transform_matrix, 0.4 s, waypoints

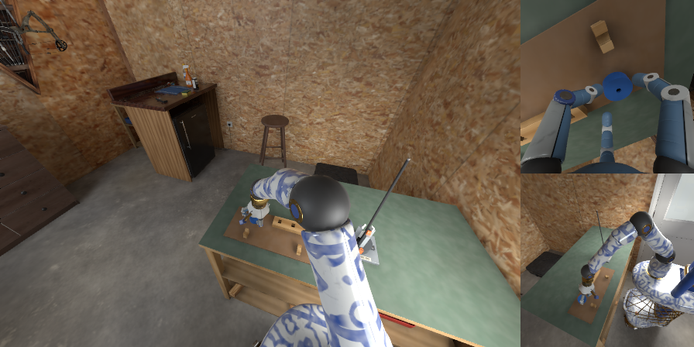R 473 353 884, 19 14 -97, 78 58 23, 59, tips 0 -16 147, 42 24 146, -42 24 147. Base. Camera 20 179 1558, 72 25 -64, 33 -94 0
matrix: -0.594 0.783 0.188 0.473 0.805 0.578 0.136 0.353 -0.002 0.232 -0.973 0.884; gripper: 0.059; thumb: 0.000 -0.016 0.147; index: 0.042 0.024 0.146; middle: -0.042 0.024 0.147
base: 0.000 0.000 0.000

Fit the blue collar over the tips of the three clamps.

matrix: -0.596 0.781 0.186 0.482 0.803 0.577 0.147 0.356 0.007 0.237 -0.971 0.848; index: 0.042 0.024 0.147; middle: -0.041 0.024 0.147
